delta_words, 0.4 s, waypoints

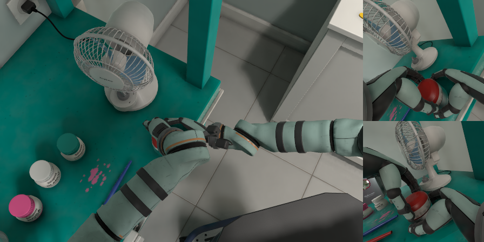R -39 823 281, -83 32 -45, -48 0 88, 56, tips 13 6 105, 18 74 106, 3 75 105. L -40 791 282, 5 100 6, 71 1 -70, 55, tips 13 -5 105, 18 -72 105, 3 -72 105. Camera 844, 0 92 38, 100 0 0

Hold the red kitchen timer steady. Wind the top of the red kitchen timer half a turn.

R right 0 tipaway 0 close 15t501523497i500488499m500491499 L right 0 tipnear 2 cw 41 tipleft 3 close 15t501474497i500518498m501509499
